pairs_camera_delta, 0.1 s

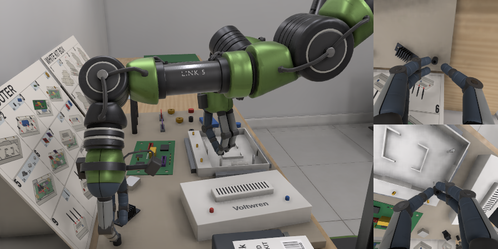R 79 52 824, 12 96 24, 57 13 -81, 3, tips 0 -11 145, 12 8 146, -12 9 147. L -122 169 586, 2 88 47, 2 47 -88, 19, tips 0 19 145, 12 -17 147, -12 -17 147. Base. Camera 435, -1 -93 -38

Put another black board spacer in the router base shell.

R: position x=-2 y=+0 z=+0 rotation rx=+0.0 ry=+0.0 rz=+0.0 grip=-3 thumb thumb_x=+0 thumb_y=+7 thumb_z=-3 index index_x=+0 index_y=-5 index_z=-2 middle middle_x=+0 middle_y=-5 middle_z=-2 | L: position x=+0 y=+0 z=+0 grip=-1 thumb thumb_x=+0 thumb_y=+0 thumb_z=+0 index index_x=+0 index_y=+0 index_z=+0 middle middle_x=+0 middle_y=+0 middle_z=+0 | base forward=+0 left=+0 turn_left=+0.0
